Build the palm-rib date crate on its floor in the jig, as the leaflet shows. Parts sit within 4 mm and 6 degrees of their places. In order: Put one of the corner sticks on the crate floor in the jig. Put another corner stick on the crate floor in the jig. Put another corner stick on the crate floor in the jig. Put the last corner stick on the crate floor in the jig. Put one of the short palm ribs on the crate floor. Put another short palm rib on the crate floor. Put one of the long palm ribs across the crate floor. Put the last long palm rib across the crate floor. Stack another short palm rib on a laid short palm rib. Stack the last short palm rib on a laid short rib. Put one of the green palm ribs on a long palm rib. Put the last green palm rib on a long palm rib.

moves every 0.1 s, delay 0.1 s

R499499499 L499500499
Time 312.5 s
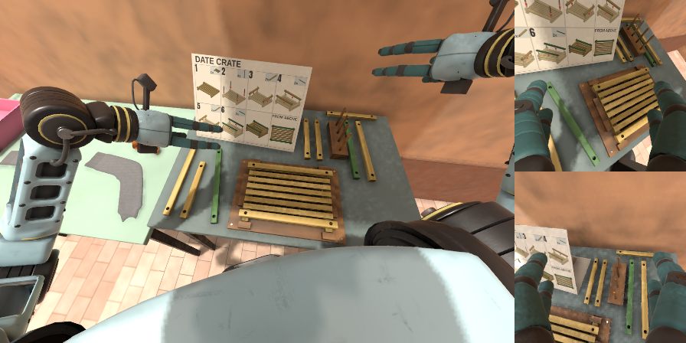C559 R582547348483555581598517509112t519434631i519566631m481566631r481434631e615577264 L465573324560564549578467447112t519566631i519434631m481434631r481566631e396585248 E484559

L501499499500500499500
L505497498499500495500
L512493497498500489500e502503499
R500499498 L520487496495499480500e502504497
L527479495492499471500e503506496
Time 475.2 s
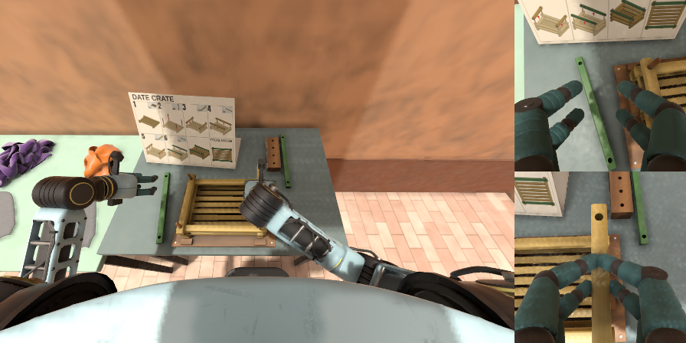C557 R504622316501581559600500499000t519494627i519504626m481516631r481485631e565610252 L412620319508582557599500486038t519527631i519473631m481473631r481527631e409599215 E500557

R502514499
R501515499
R501516499
R501519498500501501500
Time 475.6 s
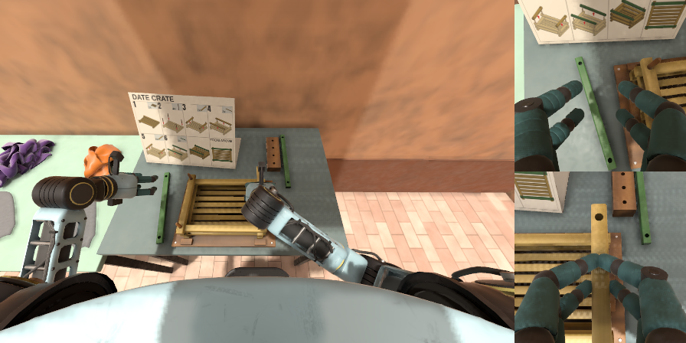C557 R504626316499581559600500501000t519494627i519504626m481516631r481485631e567611250 L411620319508582557599500486038t519527631i519473631m481473631r481527631e409599215 E500557

R501525498
R501528497500502500500e506500493
R501526498
R501520498
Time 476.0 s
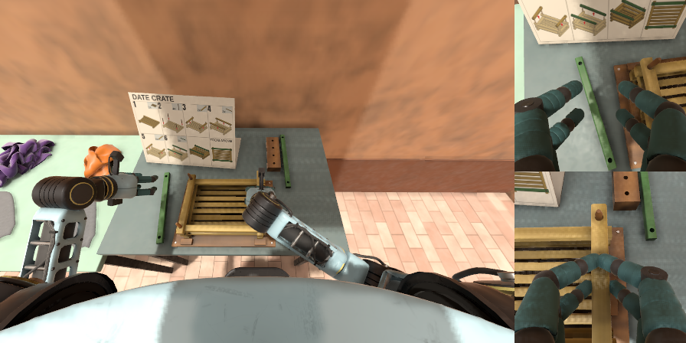C557 R504634316500581559600500499000t519494627i519504626m481516631r481485631e569611248 L411620319508582557599500486038t519527631i519473631m481473631r481527631e409599215 E500557

hold
hold
hold
hold
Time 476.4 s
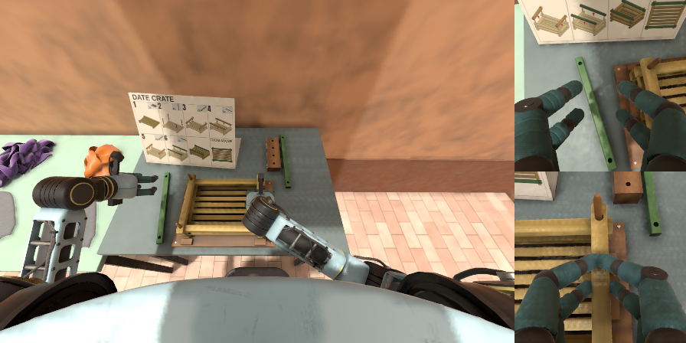C557 R504638316500581559600500499000t519494627i519504626m481516631r481485631e569611247 L411620319508582557599500486038t519527631i519473631m481473631r481527631e409599215 E500557

Rt500509495i500485491m500472485r500527485
Rt500498500i500499499m500487494r500513494
Rt500484503i500516504m500504499r500495499
Rt500480503i500523504m500511500r500489500
Ri500521504m500512501r500488501
Rt500492501m500509501
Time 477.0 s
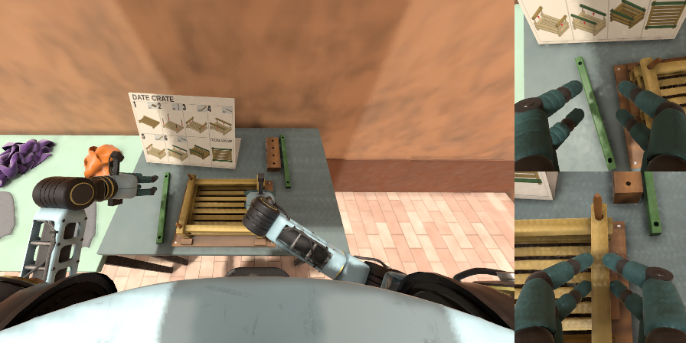C557 R504639315500581559600500499025t519478630i519519630m481522630r481478630e569611247 L411620319508582557599500486038t519527631i519473631m481473631r481527631e409599215 E500557

Rm500503501r500496501
Rr500499500
R501493499
R501480500
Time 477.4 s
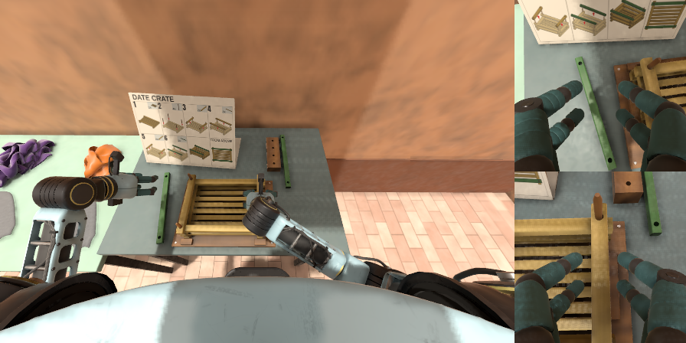C557 R504639315500581559600500499038t519473631i519527631m481528631r481472631e569611247 L411620319508582557599500486038t519527631i519473631m481473631r481527631e409599215 E500557

R500465499
R500452498e489499512
R500450495e487499514
R501455494e488499513
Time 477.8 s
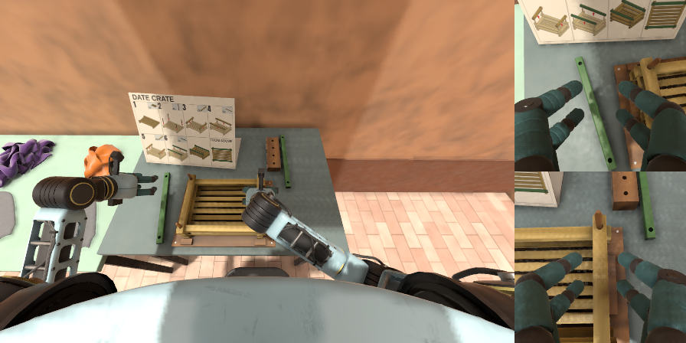C557 R504628315500581559600500499038t519473631i519527631m481527632r481473631e566611250 L411620319508582557599500486038t519527631i519473631m481473631r481527631e409599215 E500557

R501468493e490499509
R501481495
hold
hold
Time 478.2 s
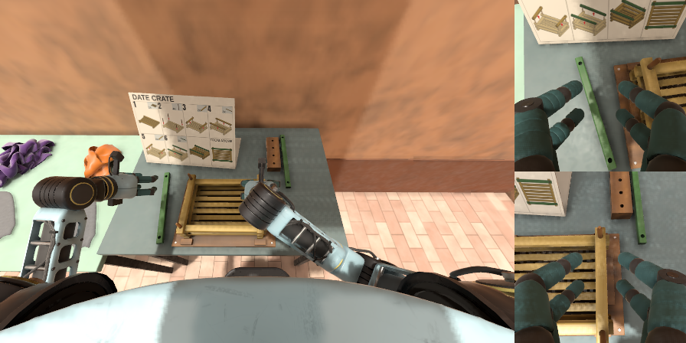C557 R504617314500581559600500499038t519473631i519527631m481527632r481473631e564610252 L412620319508582557599500486038t519527631i519473631m481473631r481527631e409599215 E500557

hold
hold
R511507510t500502500i500496499m500495499r500504499
R521515521t500506499i500490498m500489497r500510498
R533524534500499500500t500502500i500496500m500495499r500504500
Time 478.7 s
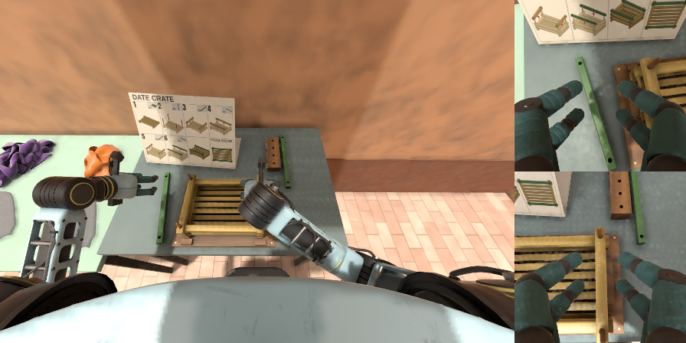C557 R505618315500581559600500499035t519474631i519526631m481525631r481474631e566610253 L412620319508582557599500486038t519527631i519473631m481473631r481527631e409599215 E500557

R540530541t500499501i500502501m500503501r500498501
R545533546499498500500t500497501m500506501e534494504
R547534547e533492506
R547533547e530491508
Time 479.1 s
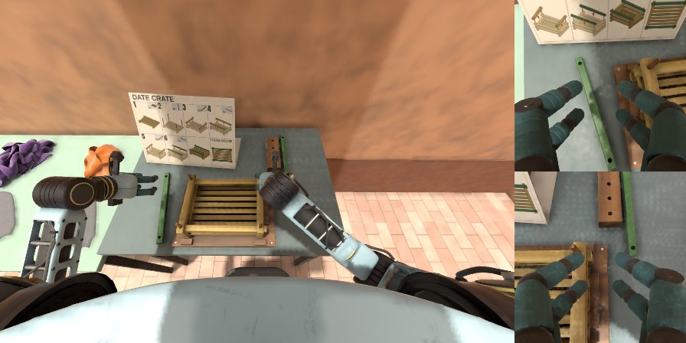C557 R517628329500582558600500501034t519474631i519525631m481525631r481475631e575609253 L411620319508582557599500486038t519527631i519473631m481473631r481527631e409599215 E500557

R545532546500499501500
R540527540
R532522532
R521514519501499500500
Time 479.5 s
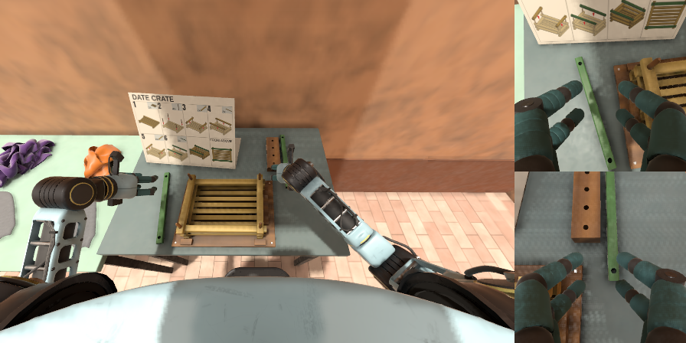C557 R530638343499582557600500502035t519474631i519526631m481526631r481474631e582606256 L411620319508582557599500486038t519527631i519473631m481473631r481527631e409599215 E500557

R511507509
hold
R502500500500500500500
hold
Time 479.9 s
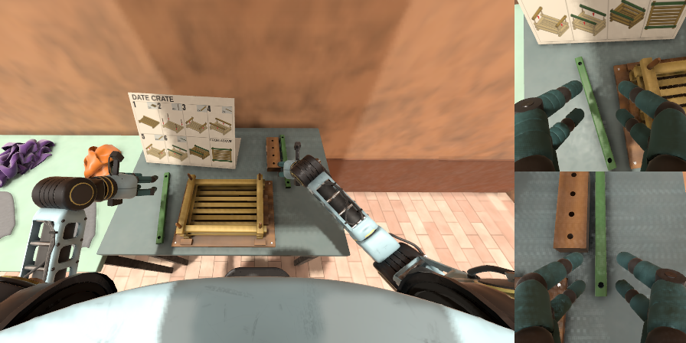C557 R534641347499582558600500502035t519474631i519526631m481526631r481474631e583606256 L411620319508582557599500486038t519527631i519473631m481473631r481527631e409599215 E500557

hold
hold
R500512503
R500524507
R500537509
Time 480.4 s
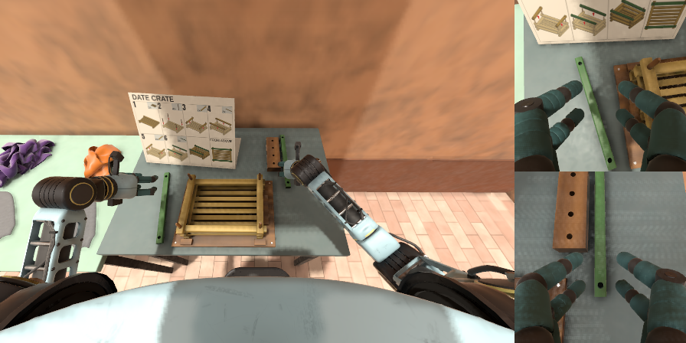C557 R534643347499582557600500502035t519474631i519526631m481526631r481474631e582606257 L411620319508582557599500486038t519527631i519473631m481473631r481527631e409599215 E500557

R500541509e493502503
R500539507
R500532504t500507500i500494500m500494500r500507500
R500521501t500513500i500488500m500488500r500513500
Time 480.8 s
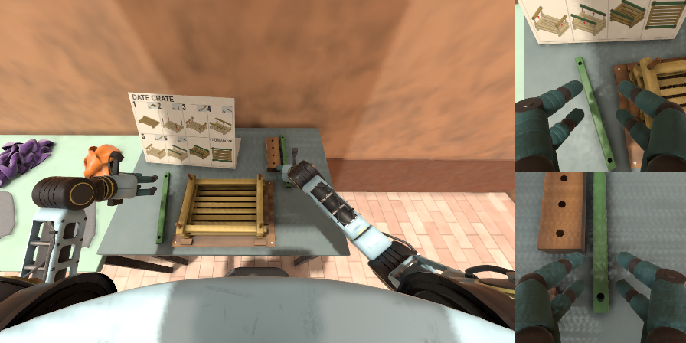C557 R534655351499582557600500502035t519474631i519526631m481526631r481474631e579606257 L411619319508582557599500486038t519527631i519473631m481473631r481527631e409599215 E500557

Ri500488500
R501504499t500506500i500494500m500495500r500506500
Rt500502499i500498499r500503499
Rt500504498i500494497m500492497r500509496
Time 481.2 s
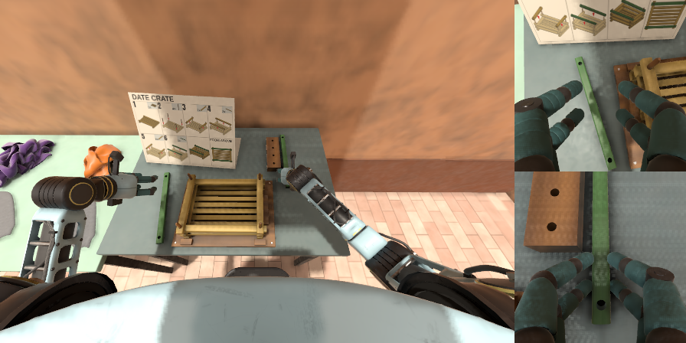C557 R534659351499582557600500502012t519486631i519515631m481518632r481483632e579607257 L411619319508582557599500486038t519527631i519473631m481473631r481527631e409599215 E500557

Rt500509496i500486494m500484494r500517493
Rt500514494i500479490m500476489r500525488
R502500499t500512494i500482490m500475488r500526487
R511499499i500487493m500475488
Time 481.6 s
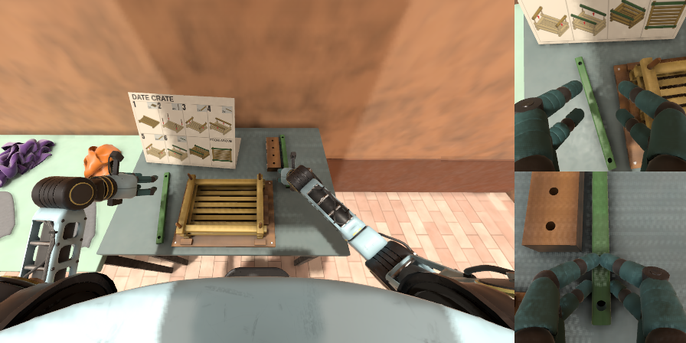C557 R534659351499582557600500502000t519494628i519505627m481517631r481485631e579607257 L411619319508582557599500486038t519527631i519473631m481473631r481527631e409599215 E500557

R521499499t500507496i500489494m500476489r500524488
R528499500m500477489
R529499500m500476489
R521499500t500508496i500488493m500475488r500525487
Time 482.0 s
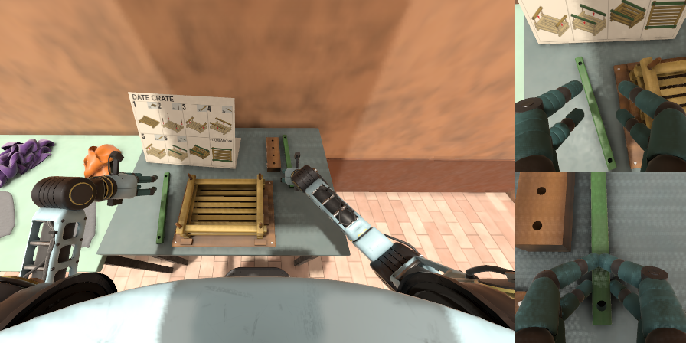C557 R540659351498582557600500502000t519494628i519505627m481517631r481485631e583606256 L411619319508582557599500486038t519527631i519473631m481473631r481527631e409599215 E500557

hold
hold
hold
hold
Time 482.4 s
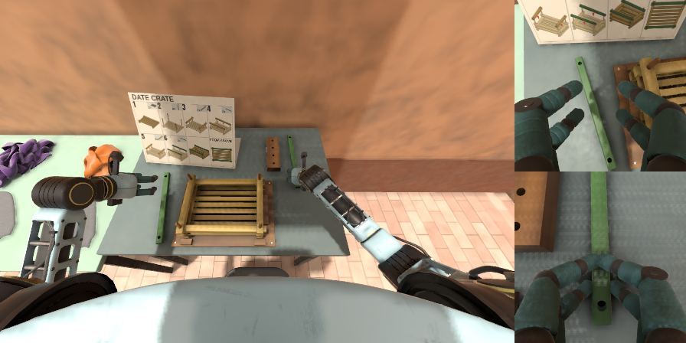C557 R544659351498582557600500502000t519494628i519505627m481517631r481485631e585605255 L411619319508582557599500486038t519527631i519473631m481473631r481527631e409599215 E500557

hold
Rt500506497i500490495m500478490r500522489
Rt500495500i500503500m500490495r500509495
Rt500484503i500517504m500505500r500494500
Rt500481503i500522504m500510500r500488500
Rm500511501r500488501
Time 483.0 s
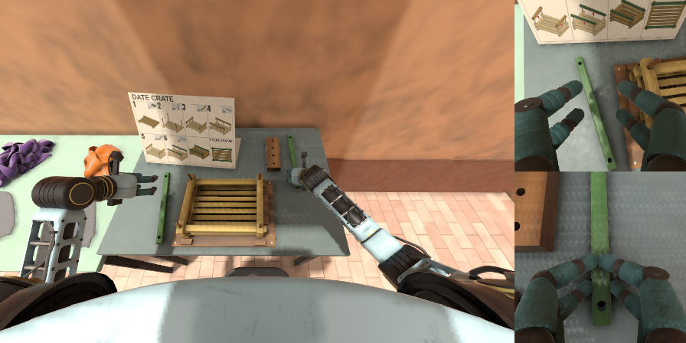C557 R544659351499582557600500502012t519484629i519512629m481519630r481482631e585605255 L411619319508582557599500486038t519527631i519473631m481473631r481527631e409599215 E500557

Rm500508500
Rm500503500r500497500
hold
hold
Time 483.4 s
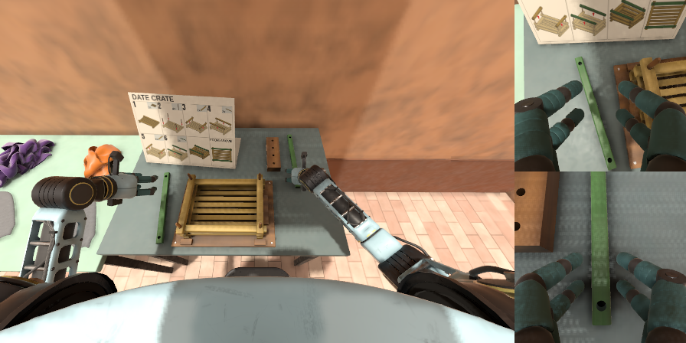C557 R544659351499582557600500502037t519474631i519526631m481528631r481473631e585605255 L411619319508582557599500486038t519527631i519473631m481473631r481527631e409599215 E500557

hold
R501499508
R500499518e495496516
R500499525501499500500
R499499528
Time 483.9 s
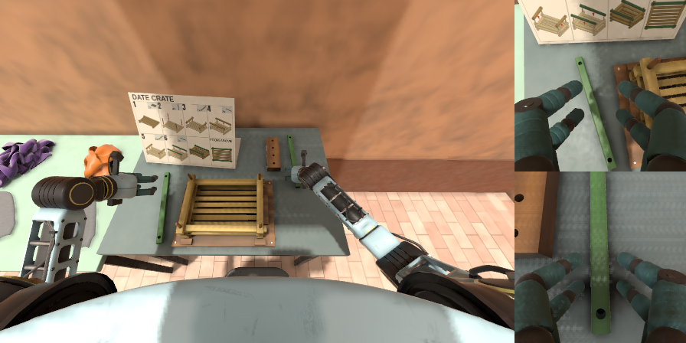C557 R544659356499582557600500502037t519474631i519526631m481528631r481473631e583604259 L411619319508582557599500486038t519527631i519473631m481473631r481527631e409599215 E500557

R499499527
R500498527
R499498527
R500498528
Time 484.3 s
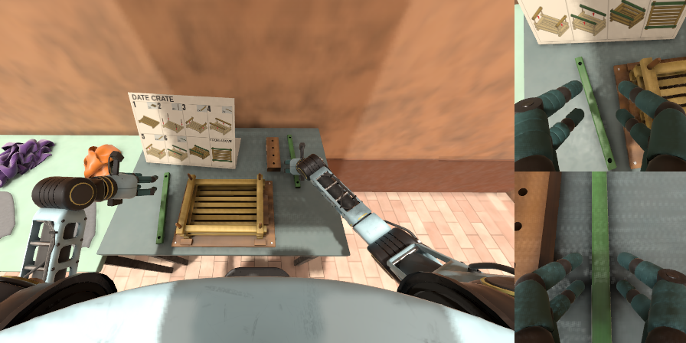C557 R543659365498582558600500503037t519474631i519526631m481528631r481473631e580603266 L411620319508582557599500486038t519527631i519473631m481473631r481527631e409599215 E500557

R499499528501499500500
R500499527
R500499526
R500499523t500505500i500495500m500494500r500506500
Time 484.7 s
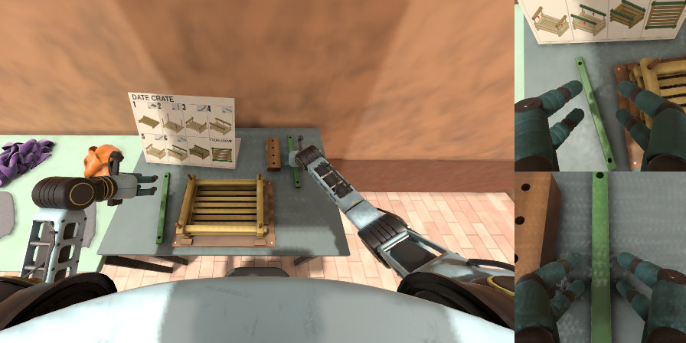C557 R543659374498581558600500504037t519474631i519526631m481528631r481473631e575600273 L411620319508582557599500486038t519527631i519473631m481473631r481527631e409599215 E500557

R500499516501500500500t500511500i500489500m500488500r500512500
R500500508t500511500i500489500m500488500r500512500
Rt500505500i500495500m500494500r500505500
Rt500506498i500490497m500490497r500510497
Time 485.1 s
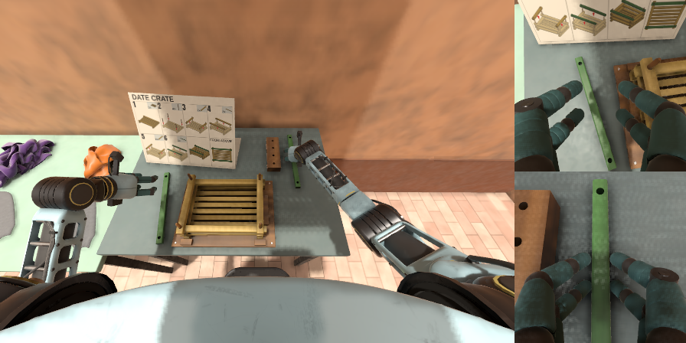C557 R543659378498581559600500504017t519484631i519517631m481518631r481482631e572598276 L411620318508582557599500486038t519527631i519473631m481473631r481527631e409599215 E500557

Rt500513494i500479491m500478490r500522490
Rt500520490i500469482m500467481r500533481
Rt500517490i500474483m500466479r500535479
R500498499t500513493i500481487m500466480r500534479
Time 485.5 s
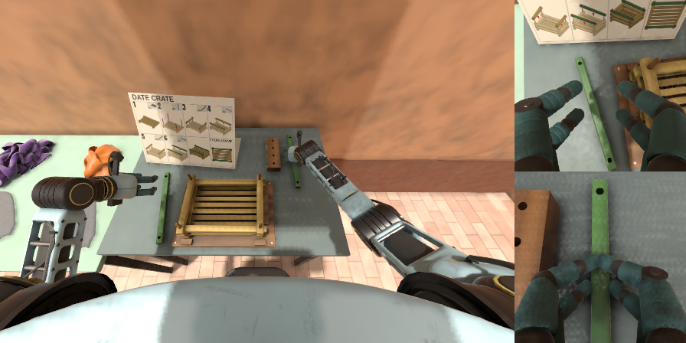C557 R543659379498581559600500504000t519493627i519503625m481516630r481484630e572598276 L411620318508582557599500486038t519527631i519473631m481473631r481527631e409599215 E500557

R501489498
R501480497t500512494e510498499
R501474496
R501475495
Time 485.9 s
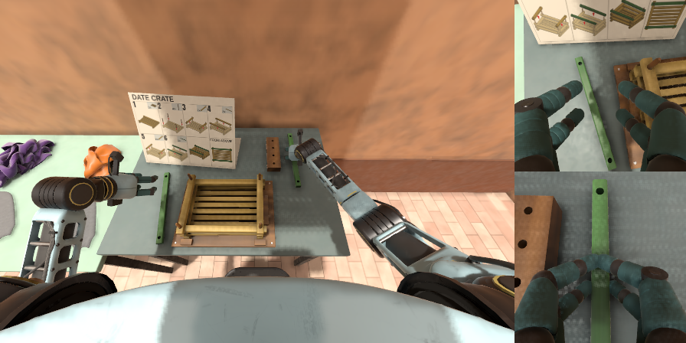C557 R543655378498581559600500504000t519493627i519503625m481516630r481484630e574598276 L411620318508582557599500486038t519527631i519473631m481473631r481527631e409599215 E500557

R501482496
hold
R500496499
hold
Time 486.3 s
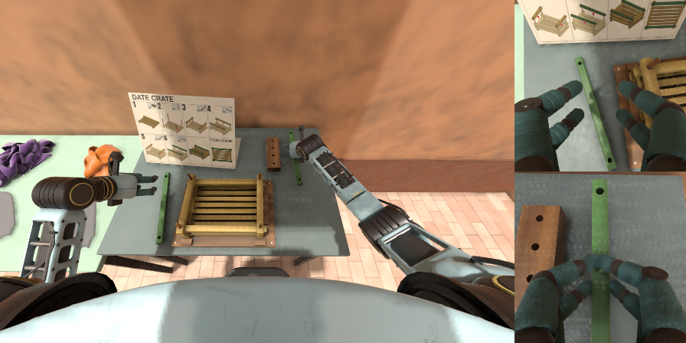C557 R543650377498581559600500504000t519493627i519503625m481516630r481484630e576598275 L411620319508582557599500486038t519527631i519473631m481473631r481527631e409599215 E500557

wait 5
R493490490500495500500
R485480481500489500500
R476468469500483500500
R470461462500479500500
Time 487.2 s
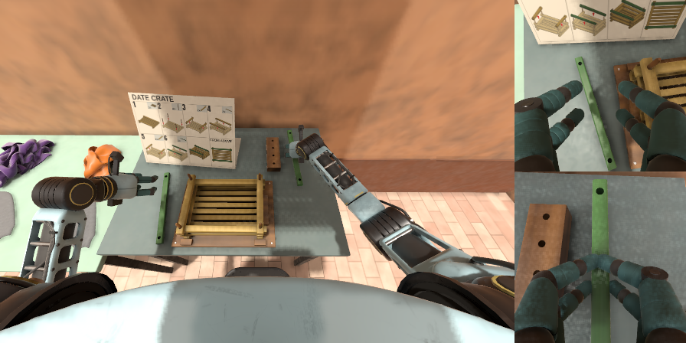C557 R540647374494581558599500510000t519493627i519503625m481516630r481484630e579599273 L411620318508582557599500486038t519527631i519473631m481473631r481527631e409599214 E500557

R467456458500477500500
R465455457500476500500e521496492
R464455456500475500500
R464455456499475500500
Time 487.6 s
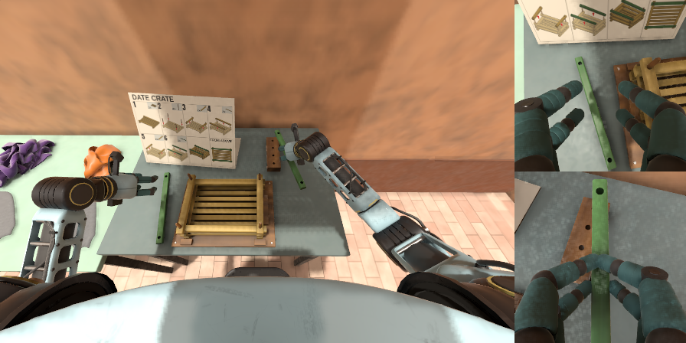C557 R529633361480581556594499534000t519493627i519503625m481516630r481484630e586599269 L411620319508582557599500486038t519527631i519473631m481473631r481527631e409599215 E500557

R463455456499474501500
R463456456499475501500
R462460454499474500500
R461465452499474500500
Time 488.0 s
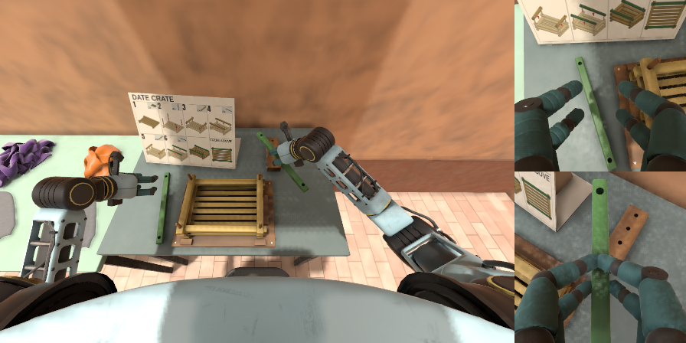C557 R517619347466581548581500559000t519493627i519503625m481516630r481484630e589597270 L411620319508582557599500486038t519527631i519473631m481473631r481527631e409599215 E500557

R459472450499474500500
R457479448500474500500
R455488446500475500500e490501506
R454494445499475501500
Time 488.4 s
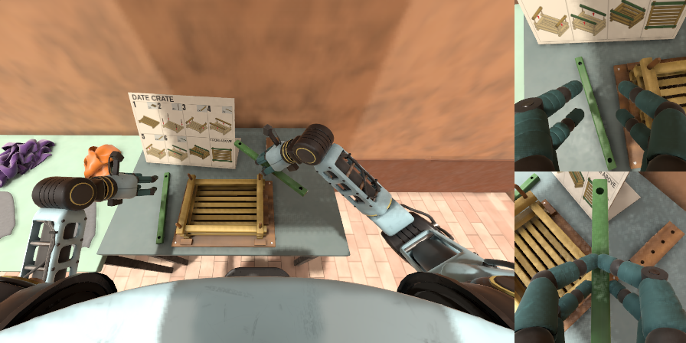C557 R504610331454581537562499579000t519493627i519503625m481516630r481484630e586597272 L411620319508582557599500486038t519527631i519473631m481473631r481527631e409599215 E500557

R454501445499475501500
R454507445499474501500
R454512446500474501500
R455517446500474500500
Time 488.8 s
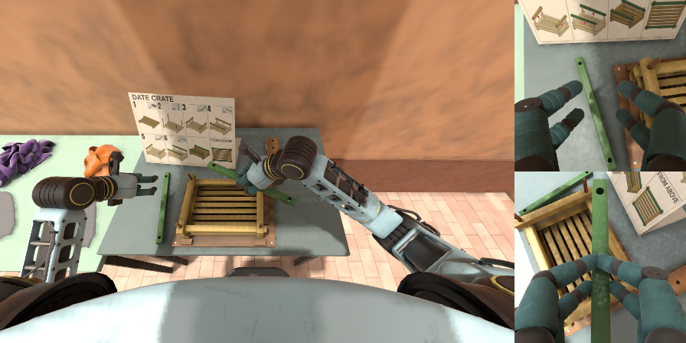C557 R489611313446581522538500593000t519493627i519503625m481516630r481484630e581599272 L411620319508582557599500486038t519527631i519473631m481473631r481527631e409599215 E500557

R456521448499475500500
R459523450499476500500
R465521457499479501500
R472517465500483501500
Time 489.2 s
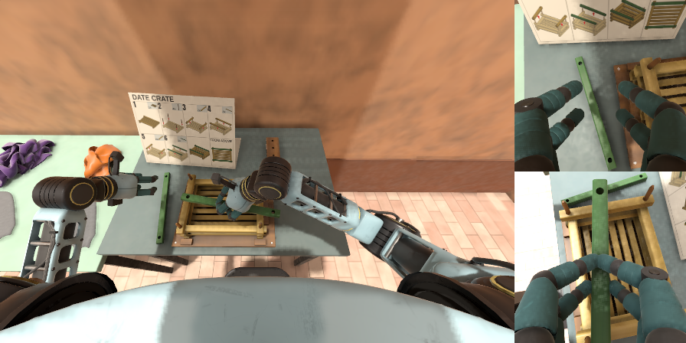C557 R474618297442581507511500599000t519493627i519503625m481516630r481484630e574601272 L412620319508582557599500486038t519527631i519473631m481473631r481527631e409599215 E500557

R483511478
R492506488
hold
R500500498
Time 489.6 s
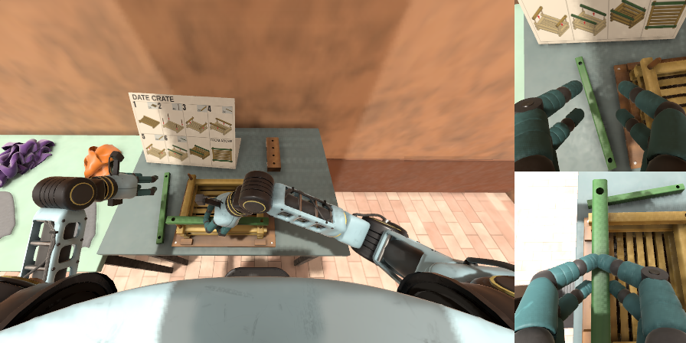C557 R469622290442581500500500600000t519493627i519503625m481516630r481484630e571602271 L412620319508582557599500486038t519527631i519473631m481473631r481527631e409599215 E500557

hold
hold
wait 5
R501504500500499500500
R501509500
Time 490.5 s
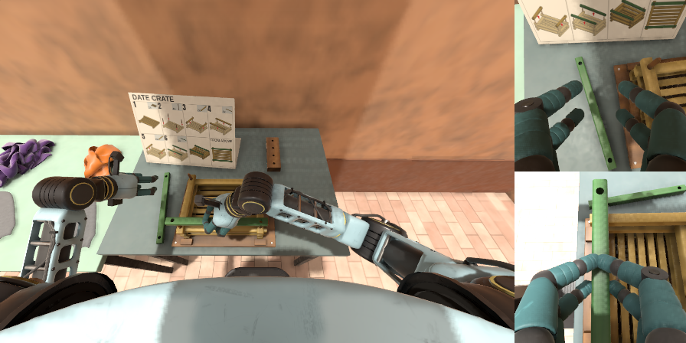C557 R468622290441581500499500600000t519493627i519503625m481516630r481484630e571602271 L412620319508582557599500486038t519527631i519473631m481473631r481527631e409599215 E500557

R501513500
R501515499
R501517498
R501519498
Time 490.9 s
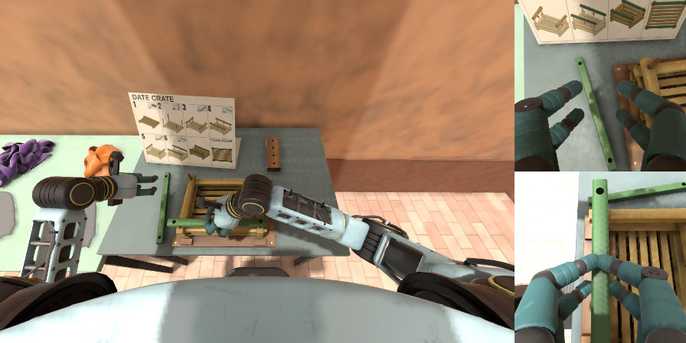C557 R468627290442581499499500600000t519493627i519503625m481516630r481484630e572603270 L412620319508582557599500486038t519527631i519473631m481473631r481527631e409599215 E500557

R501520499
R501520499
R501515499
hold
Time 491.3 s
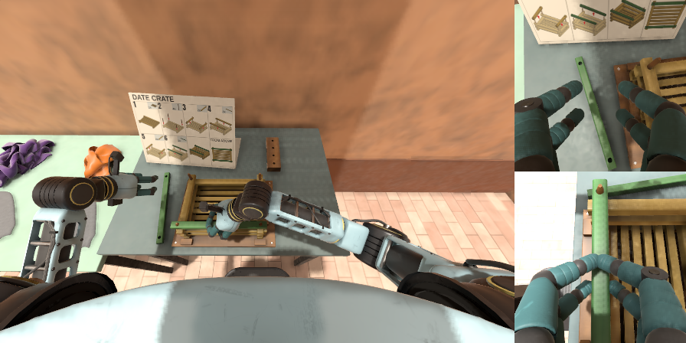C557 R468633290441581499499500600000t519493627i519503625m481516630r481484630e572604268 L412620319508582557599500486038t519527631i519473631m481473631r481527631e409599215 E500557

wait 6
Rt500508496i500487492m500472485r500528485
Rt500495501i500503501m500489495r500511495
Rt500483504i500519505m500506500r500493500
Rt500481504i500523506m500511501r500489501
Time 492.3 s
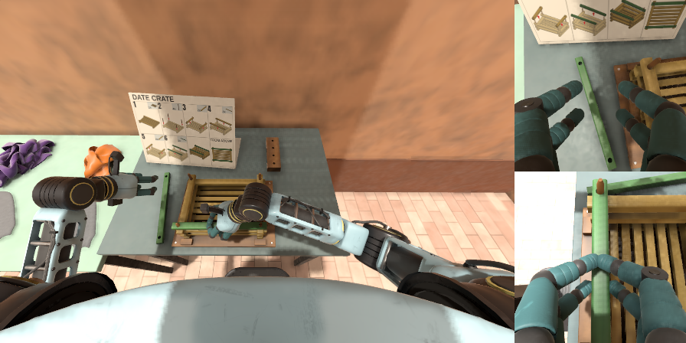C557 R468634290441581499499500600000t519490627i519505626m481517630r481484630e572604268 L412620319508582557599500486038t519527631i519473631m481473631r481527631e409599215 E500557

Rm500512501r500488501
Rr500492501
Rm500503500r500497500
R501499499i500502500
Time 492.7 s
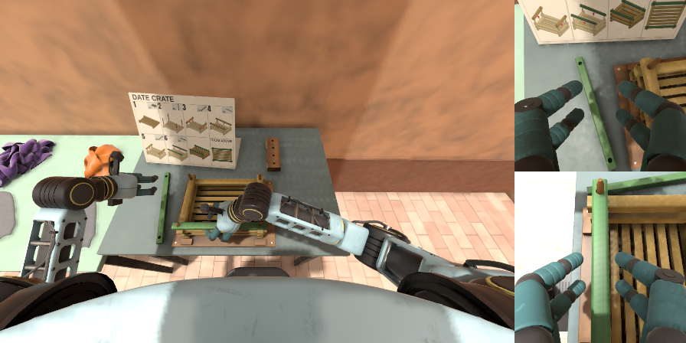C557 R468634290441581499499500600036t519473631i519525631m481528631r481473631e572604268 L412620319508582557599500486038t519527631i519473631m481473631r481527631e409599215 E500557

R501489499
R501474499e498496510
R505457499e499493515
R511445499
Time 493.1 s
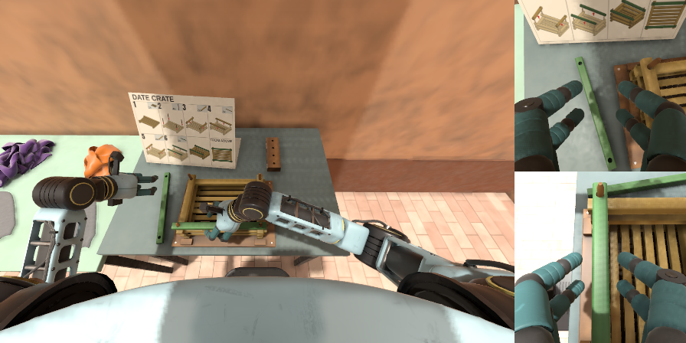C557 R468629290441581499499500600037t519473631i519527631m481528631r481473631e572603270 L412620319508582557599500486038t519527631i519473631m481473631r481527631e409599215 E500557

R514445499
R515453499
R511467499
R507482499
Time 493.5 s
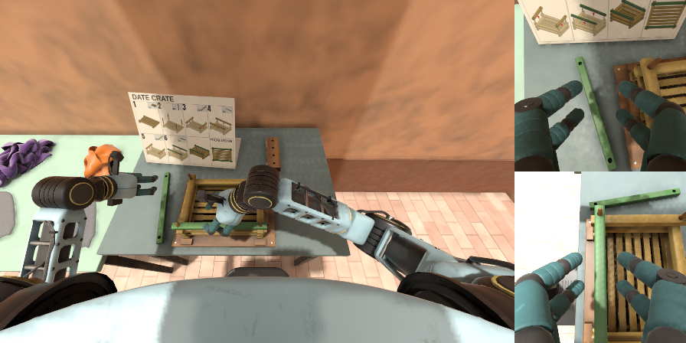C557 R472613290441581500499500600038t519473631i519527631m481528631r481473631e572600274 L412619319508582557599500486038t519527631i519473631m481473631r481527631e409599215 E500557

hold
hold
R501499499
hold
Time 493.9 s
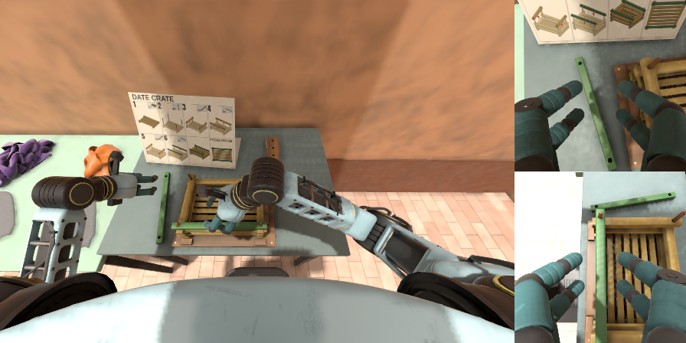C557 R473610290441581499499500600038t519473631i519527631m481528631r481473631e572600275 L412620319508582557599500486038t519527631i519473631m481473631r481527631e409599215 E500557

R505500501500502500500 L501501499500499500500
R518501507500506500500 L499507497500496500500
R534503515500512500500 L498515496500491500500
R550504522500518500500 L497523494500487500500
R560505527500522500500 L497528493499484501500
